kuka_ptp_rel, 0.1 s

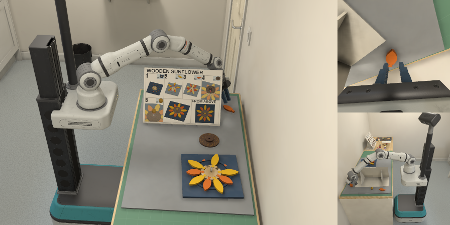R joints -21 63 63 -38 46 -102, 797 172 60, 38 -33 -87, 56 83 -7, 27. Torso joints 518. Base. Camera 550 -1638 1339, -4 79 -61, 100 6 1

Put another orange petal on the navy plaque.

PTP_REL {A1 0.22, A2 0.41, A3 -1.04, A4 0.56, A5 1.01, A6 1.61}
GRIP(48.8)
